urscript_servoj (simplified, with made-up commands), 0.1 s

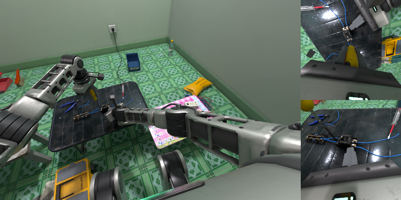R joints 46 -10 -87 34 -3 -18 -113, 568 120 302, 67 43 -60, 54 -84 0, 0. L joints 58 13 -46 49 44 -92 91, 582 177 425, 2 -1 -100, -93 37 -2, 27. Torso joints 21. Base. Head -15 50. Camera 114 -19 889, 62 -16 -77, -25 -97 0
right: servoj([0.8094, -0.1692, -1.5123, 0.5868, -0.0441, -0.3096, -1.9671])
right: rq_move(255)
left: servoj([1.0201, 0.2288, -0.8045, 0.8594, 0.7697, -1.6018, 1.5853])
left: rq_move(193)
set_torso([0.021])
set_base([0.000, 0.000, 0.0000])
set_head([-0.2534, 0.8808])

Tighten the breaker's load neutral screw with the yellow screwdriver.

right: servoj([0.8089, -0.1695, -1.5120, 0.5858, -0.0450, -0.3090, -1.9666])
left: servoj([1.0127, 0.2216, -0.7990, 0.8446, 0.7585, -1.5887, 1.6216])
left: rq_move(255)
set_base([0.000, 0.000, 0.0004])
